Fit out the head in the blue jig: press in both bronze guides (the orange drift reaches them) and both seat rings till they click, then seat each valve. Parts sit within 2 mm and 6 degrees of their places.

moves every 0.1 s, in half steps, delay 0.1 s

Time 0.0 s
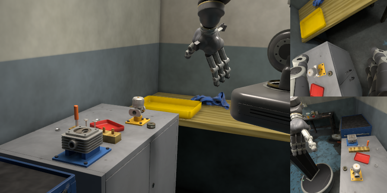C512 R557535564508580560566541437152t500408676i530590678m500590678r470590678e606415472

hold
Ri500503499r500503499
Ri500513494r500513494
Ri500521490r500521490
Ri500528482r500528482
Ri500521485r500521485
Ri500512490r500512490
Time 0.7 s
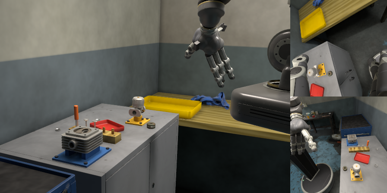C512 R557535564508580560566541437152t500407676i530615665m500590678r470615665e606415472

hold
Ri500508494r500508494
Rt500501500i500507494m500499500r500507494
R496498498501504503500t500509500m500491500
R488494496501508507500t500512500m500488500
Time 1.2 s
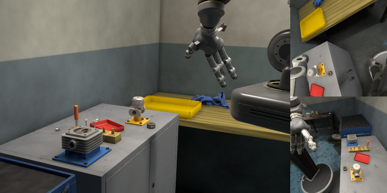C512 R557535564508580560565542436152t500409676i530624658m500588679r470624658e606415472

R477496492500514513500t500511500m500489500
R465504488498520520500t500509499m500490499
R459512487497524523500t500508499m500489499
R458514486498524524500t500507500m500489500
R462514486498526524500t500507500m500488500
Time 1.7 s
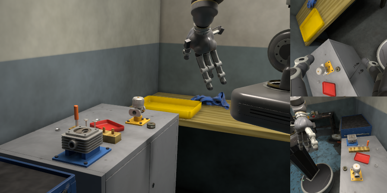C512 R548536561504581558542551425121t500425676i530624657m500569678r470624657e603415474

R464514487498526524500t500507500m500488500
R465514488497526523500t500507500m500488500
R467514489496526525500t500508500m500488500
R471514491496524525500t500508500m500488500
R473514490497524523500t500509500m500488495
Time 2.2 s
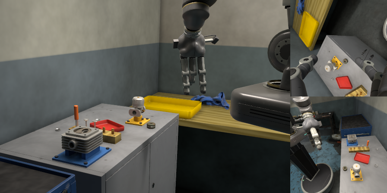C512 R538540557499584555509555417094t500434676i530624657m500552678r470624657e597415478

R473512490497526523500t500509500m500488490
R475512491495526522500t500510499m500487483
R475512491495526522500t500510499m500489486
R474512493494526524500t500510500m500489492
R477512492494526524500t500511494m500490497
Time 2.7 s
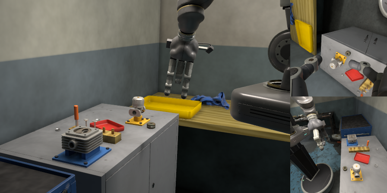C512 R531544555495585552475549417062t500447676i530624657m500532661r470624657e593415481

R479510493495526522500t500512489m500488499
R479510493493528521500t500512485m500494499
R479510493493528521500t500513486m500495500
R481510494493526521500t500510491m500497500
R481510492493526521500t500508496
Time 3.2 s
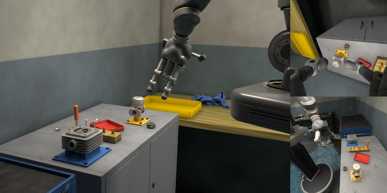C512 R525547553490587549444535425033t500466659i530624657m500522660r470624657e590416483

R481510492493526521500t500506499
R481510494491528520500t500505500
R482510495491528520500t500508501
R482510495491526520500t500506500
R483510493491526520500
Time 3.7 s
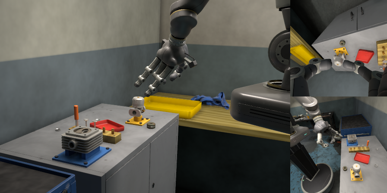C512 R519550551485588545420517442022t500475658i530624657m500520660r470624657e587417485

R481510492491528520500t500500499m500497499
R483510493490528519500t500502498i500497502m500493497r500497502
R482510495490528519500t500500499i500500499m500498500r500500499
R484510496490528519500t500504499i500498502m500495498r500498502
R482510495490528519500t500501501i500503498m500504502r500503498
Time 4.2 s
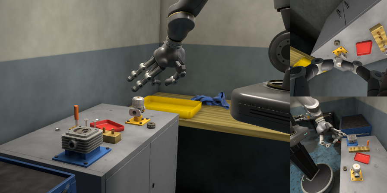C512 R514553549481589541406495466016t500477657i530623658m500516659r470623658e584417487

R483510493490528519500
R481510492488526518500
R483508493488526518500
R484508496488528518500
R482510495488528518500
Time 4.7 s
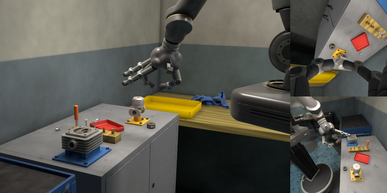C512 R509555547475589537403475495018t500478657i530624658m500520660r470624658e581418488

R482512495487528516500
R483510493487528516500
R483510493486528517500
R481510492486528517500
R482510495487528516500
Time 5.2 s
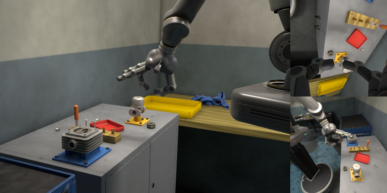C512 R504558545471590533411462526019t500478657i530624658m500520660r470624658e577420490

R481510494487528516500
R481512494485528515500
R483512493485528515500
R482512495485528515500
R479512493484528516500
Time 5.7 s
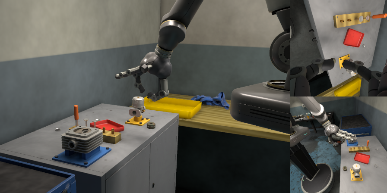C512 R498561544467590529429456554019t500478657i530624658m500520660r470624658e573421492

R479512493485528515500
R479512493483528514500
R480514491483528514500
R479514493483528514500
R477514492483528514500
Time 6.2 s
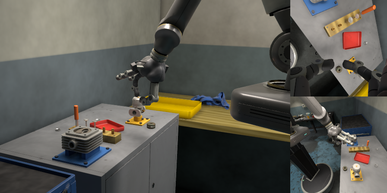C512 R492565541462589525454458578019t500478657i530624658m500520660r470624658e568424495

R477514492483528514500
R475514491482528513500
R475516491482528513500
R473518490483528511500
R472520489483528511500
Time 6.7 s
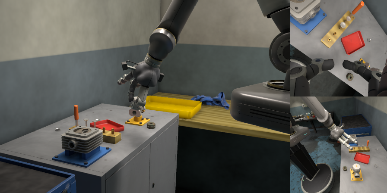C512 R485570539458588521483469594019t500478657i530624658m500520660r470624658e563427499

R471520491482528513500
R469520490480528512500
R467522489481526510500
R475518491487520507500
hold
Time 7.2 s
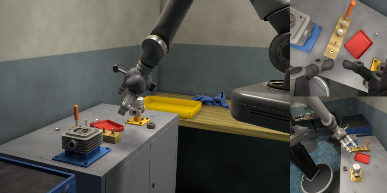C512 R476575536455588517509485598019t500478657i530624658m500520660r470624658e557432504

hold
hold
hold
R485514494491512504500
R472526489484522509500
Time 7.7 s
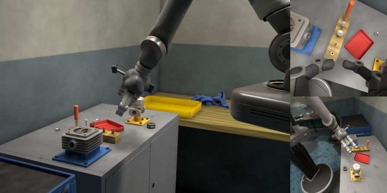C512 R475576535454587517514488598019t500478657i530624658m500520660r470624658e556433505

R473526492485520508500
R481518494488516505500
R489512494493512505500
R495508497495506504500
R498506499
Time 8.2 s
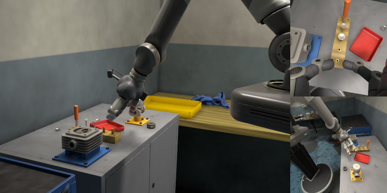C512 R470582534452587514528499596019t500478657i530624658m500520660r470624658e552437509

R499504502499502502500
hold
hold
hold
R500518500
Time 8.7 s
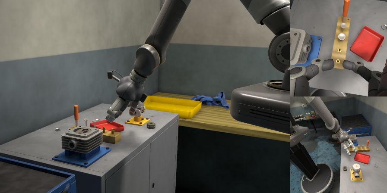C512 R470582534452586514529500596019t500478657i530624658m500520660r470624658e552437510

R499536502
R499542502
R501536503
R502526501
R500518500
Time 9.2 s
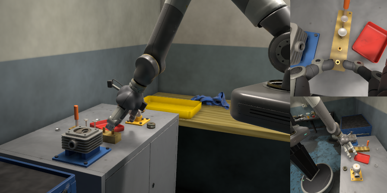C512 R470592534452586514529500596019t500478657i530624658m500520660r470624658e547444513

R500512500
hold
R502502501
hold
hold
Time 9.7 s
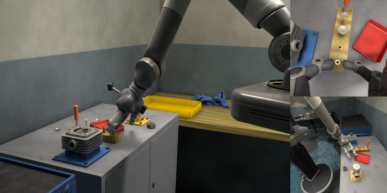C512 R470593534452586514529500596019t500478657i530624658m500520660r470624658e546445514

hold
Rt500505500m500495500
hold
Rm500495500
Rt500504500m500495500
Rm500495500
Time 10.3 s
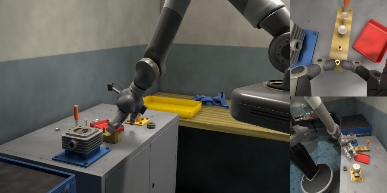C512 R470593534452586514529500596009t500482657i530624658m500514660r470624658e546445514

Rt500503500m500495500
Rt500504500m500495500
Rt500500499m500499499
Rt500502498i500499501m500496497r500499501
Rt500503497i500495504m500493495r500495504
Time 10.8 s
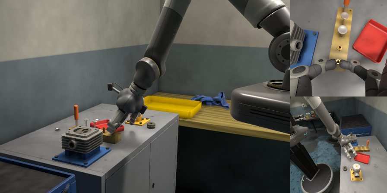C512 R470593534452586514529500596005t500483658i530624658m500512660r470624658e546445514

Ri500491508r500491508
Rt500505498i500491507m500492496r500491507
Ri500492506r500492506
Ri500492506r500492506
Ri500492505r500492505
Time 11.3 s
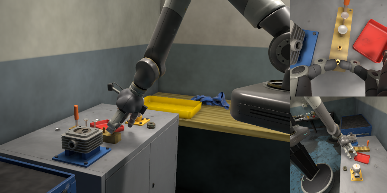C512 R470593534452586514529500596005t500483658i530612667m500511660r470612667e546445514

R500492500i500492505r500492505
R500478500i500496502r500496502
R499466497499496497500t500505497i500495503r500495503
R498460495499488497500i500495503r500495503
R492458489497478496500
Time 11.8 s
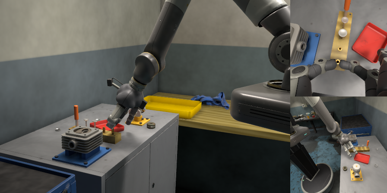C512 R470587533452587512525500597004t500483658i530603673m500511660r470603673e550441513

R486458483496470495500
R483460477495466497500
R483466477496464500500
R483474477496464500500
R483480477493464501500e538530568
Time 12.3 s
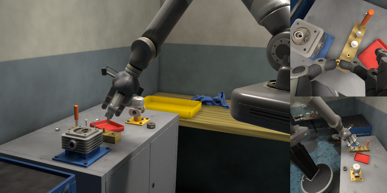C512 R466577527453588495493503600004t500483658i530601674m500511660r470601674e562441525

R482482479492466502500e535538574
R485484481492466502500e531544569
R485486481491466504500
R484488480491466504500
R484488480490466506500
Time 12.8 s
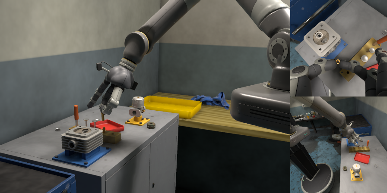C512 R461573521457586473461509592004t500483658i530601674m500511660r470601674e569452542

R484490480491466509500
R485490481491466509500
R485492478491468509500
R483492477490468510500
R484492475491468513500
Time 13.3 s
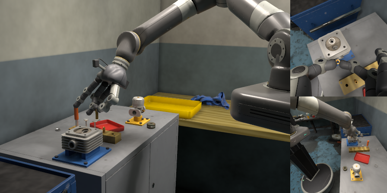C512 R457570514462580453433511573004t500483658i530601674m500511660r470601674e570467553

R483494473491468513500
R480496469491470513500
R476500464491470513500
R474504461491472516500
R476508464492476514500
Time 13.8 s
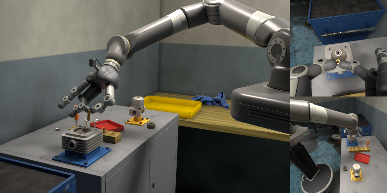C512 R451569504469569435412505547004t500483658i530601674m500511660r470601674e564483558

R482512470494482511500
R488514480495488509500
R495514488497492505500
R497510496498496504500
R498506499
